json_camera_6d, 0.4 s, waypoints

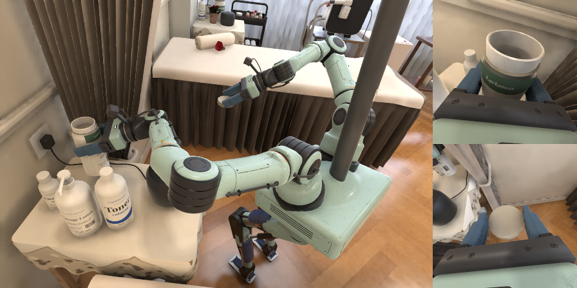R 39 -175 921, -87 35 35, 5 -65 76, 65. L -387 -5 706, -97 24 1, -16 -65 74, 73. Camera 648, 9 -76 -65
{"right": {"position": [0.039, -0.175, 0.921], "rotation": [-0.497, -0.677, -0.543, 0.047, -0.646, 0.762], "gripper": 0.065}, "left": {"position": [-0.387, -0.005, 0.706], "rotation": [-0.185, -0.718, -0.671, -0.157, -0.652, 0.742], "gripper": 0.073}}

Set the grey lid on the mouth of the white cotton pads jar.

{"right": {"position": [0.039, -0.174, 0.921], "rotation": [-0.497, -0.676, -0.543, 0.047, -0.646, 0.762], "gripper": 0.055}, "left": {"position": [-0.349, -0.024, 0.695], "rotation": [-0.185, -0.778, -0.600, 0.176, -0.627, 0.759], "gripper": 0.063}}
